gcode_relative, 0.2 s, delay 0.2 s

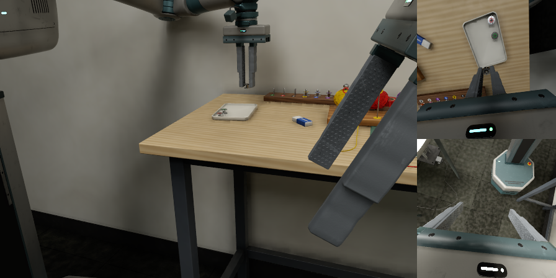R 638 -368 142, -47 2 -88, 8 100 -2, 128. L 512 429 78, -1 -1 -100, -95 31 1, 20. Base. Camera 593 -671 289, -18 93 -33, 98 17 -6

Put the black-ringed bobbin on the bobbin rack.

T2 G91 G1 X38.3 Y24.1 Z-1.0 A0.0 B0.0 C0.0 S15.8
